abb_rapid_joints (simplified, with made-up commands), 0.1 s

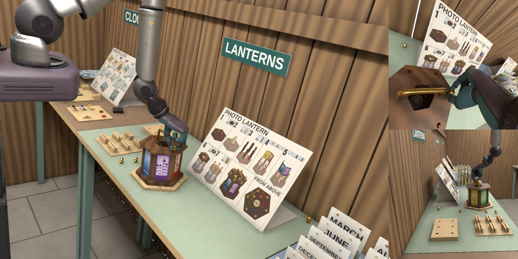R joints 0 59 -6 122 16 -39 7, 476 -67 163, 5 -3 -100, 91 -41 5, 1, tips 15 36 124, 16 59 125, 7 44 67, -10 40 60, -21 40 55. Torso joints 975. Base. Camera -32 -948 646, 51 78 -37, 86 -49 16
MoveAbsJ [0.0,58.6,-5.7,122.0,15.8,-38.9,7.2], v10, fine, tool0;
g_MoveTo 0.6;
Set_thumb [15.0,36.0,124.0];
Set_index [15.7,59.1,125.0];
Set_middle [6.5,44.1,67.4];
Set_ring [-9.9,40.1,59.7];
Set_little [-21.3,39.7,54.5];
Set_torso [975.3];
Set_base [0.0,0.0,0.0];

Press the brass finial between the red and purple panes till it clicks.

MoveAbsJ [-0.1,58.4,-5.7,122.1,15.9,-38.9,7.2], v10, fine, tool0;
g_MoveTo 0.0;
Set_thumb [16.3,49.6,119.5];
Set_index [17.7,46.2,120.2];
Set_middle [6.5,44.1,65.7];
Set_ring [-9.9,40.7,58.0];
Set_little [-21.2,40.7,52.9];
Set_base [0.0,-0.1,0.0];
